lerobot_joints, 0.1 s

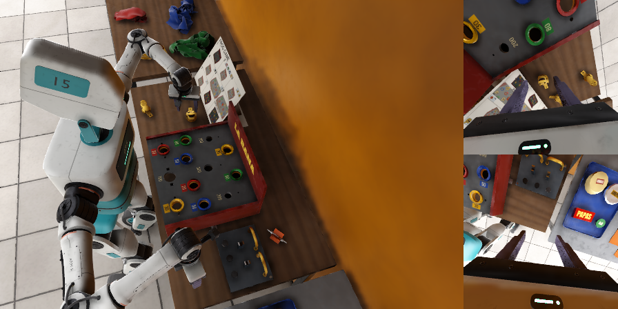R joints 121 69 -98 104 -73 108 7, 400 -370 328, 0 1 -100, 49 -87 -1, 80. L joints 122 84 -115 135 -92 103 -42, 306 391 211, 1 23 -97, -100 1 -1, 68. Torso joints 360. Base. Camera 471 -649 1400, 3 56 -83, 100 3 6
{"right_j1.pos": 121.1, "right_j2.pos": 69.3, "right_j3.pos": -97.6, "right_j4.pos": 103.9, "right_j5.pos": -73.5, "right_j6.pos": 108.1, "right_j7.pos": 6.9, "right_grip.pos": 63, "left_j1.pos": 122.1, "left_j2.pos": 84.3, "left_j3.pos": -114.5, "left_j4.pos": 134.7, "left_j5.pos": -91.7, "left_j6.pos": 102.9, "left_j7.pos": -42.1, "left_grip.pos": 53, "t1.pos": 360.0, "forward.pos": 0.0, "left.pos": 0.0, "turn_left.pos": 0.0}

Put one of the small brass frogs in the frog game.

{"right_j1.pos": 121.1, "right_j2.pos": 69.3, "right_j3.pos": -97.6, "right_j4.pos": 103.9, "right_j5.pos": -73.6, "right_j6.pos": 108.1, "right_j7.pos": 7.0, "right_grip.pos": 63, "left_j1.pos": 122.8, "left_j2.pos": 99.6, "left_j3.pos": -111.5, "left_j4.pos": 138.1, "left_j5.pos": -94.4, "left_j6.pos": 110.6, "left_j7.pos": -43.8, "left_grip.pos": 53, "t1.pos": 360.0, "forward.pos": 0.0, "left.pos": 0.0, "turn_left.pos": 0.0}
